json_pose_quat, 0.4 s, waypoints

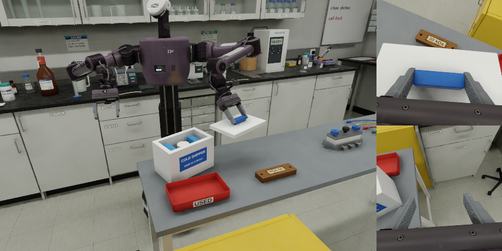R 564 -248 267, 70 12 -70, 16 -99 0, 80. L 544 346 212, 55 42 -72, 62 -78 1, 80. Base. Camera 1545 74 629, -92 3 -40, 5 100 -3
{"right": {"position": [0.564, -0.248, 0.267], "rotation": [0.032, -0.920, -0.073, -0.383], "gripper": 0.080}, "left": {"position": [0.544, 0.346, 0.212], "rotation": [0.118, -0.875, -0.307, -0.355], "gripper": 0.080}, "base": [0.000, 0.000, 0.000]}

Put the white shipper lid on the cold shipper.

{"right": {"position": [0.564, -0.250, 0.267], "rotation": [0.033, -0.920, -0.073, -0.383]}, "left": {"position": [0.578, 0.208, 0.247], "rotation": [0.111, -0.881, -0.295, -0.352], "gripper": 0.070}}
